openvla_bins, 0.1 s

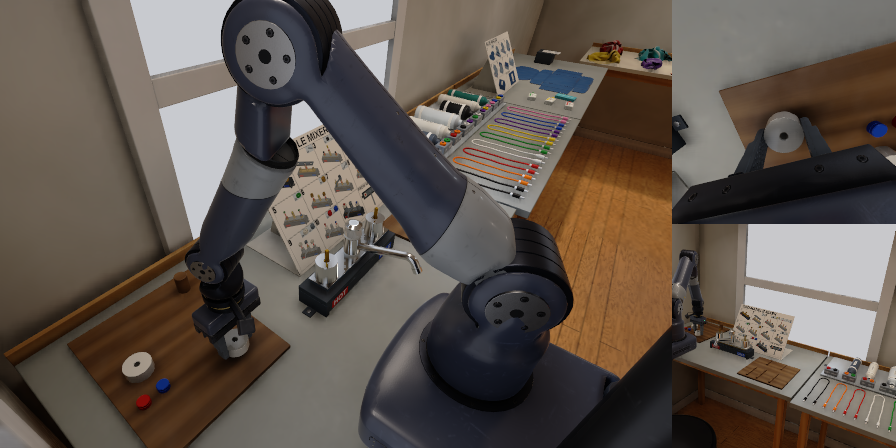R -193 225 706, -3 79 61, -59 48 -65, 48. Base. Camera 655, 3 -79 -61

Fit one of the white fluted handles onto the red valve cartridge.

134 115 124 128 128 128 89 128 128 128
